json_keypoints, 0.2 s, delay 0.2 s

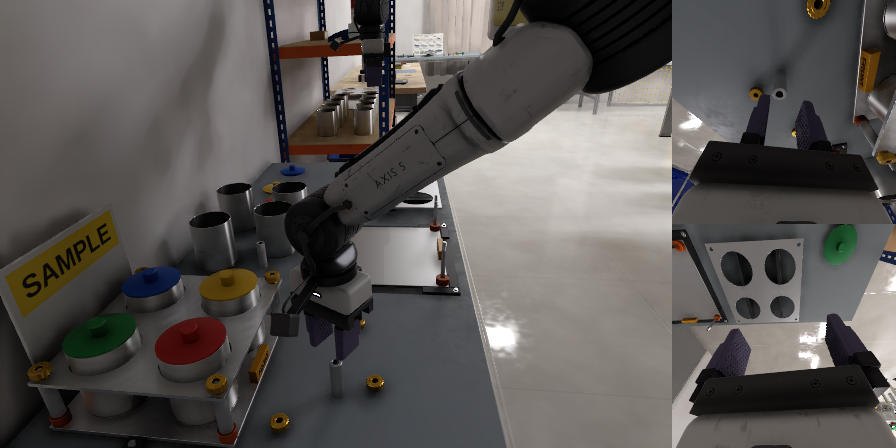R 331 -337 325, 0 0 -100, 0 -100 0, 94. L 446 452 90, 0 0 -100, 78 -62 0, 34. Base. Camera 421 908 471, 3 -91 -42, -100 0 -5
{"right": {"points": [330.8, -337.5, 445.0, 330.9, -280.5, 325.0, 330.8, -394.5, 325.0]}, "left": {"points": [446.0, 451.9, 209.9, 467.1, 435.0, 89.9, 424.6, 468.8, 89.9]}, "base": [0.0, 0.0, 0.000]}

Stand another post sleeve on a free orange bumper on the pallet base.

{"right": {"points": [330.9, -337.7, 445.1, 331.0, -280.8, 325.1, 330.9, -394.8, 325.2]}, "left": {"points": [445.6, 462.3, 208.0, 466.7, 445.7, 87.9, 424.1, 479.6, 88.1]}}
